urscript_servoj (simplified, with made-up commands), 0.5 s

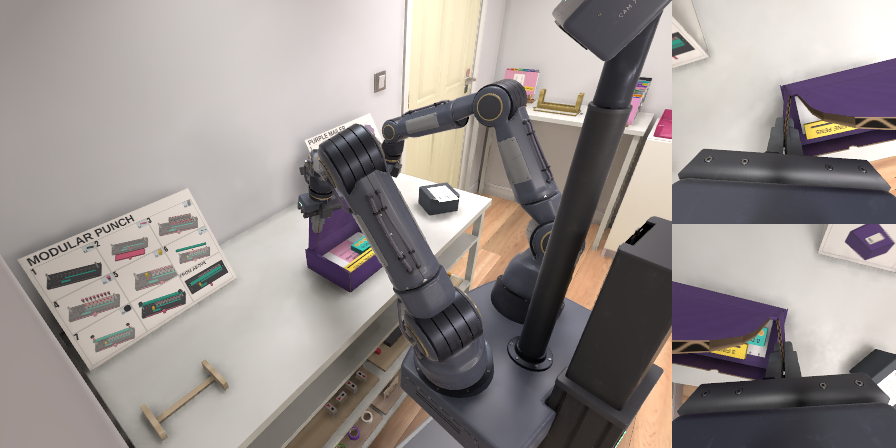R joints -30 40 -30 79 2 52 -23, 594 -141 1008, 26 7 -96, 46 -89 5, 2. L joints -13 31 2 90 -31 53 21, 550 143 1008, 27 1 -96, -16 -99 -5, 2. Torso joints 511. Base. Camera -223 629 1594, 69 -49 -54, -61 -79 -6
right: servoj([-0.5206, 0.6923, -0.5184, 1.3740, 0.0287, 0.9128, -0.3974])
right: rq_move(251)
left: servoj([-0.2328, 0.5362, 0.0371, 1.5681, -0.5471, 0.9218, 0.3589])
left: rq_move(251)
set_torso([0.511])
set_base([0.000, 0.000, 0.0000])

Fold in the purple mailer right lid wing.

right: servoj([-0.6809, 0.7027, -0.6662, 1.4740, 0.0867, 0.8067, -0.0166])
right: rq_move(255)
left: servoj([-0.3788, 0.5513, -0.0771, 1.6079, -0.5802, 0.8737, 0.8222])
left: rq_move(254)
set_base([0.000, 0.000, -0.0004])
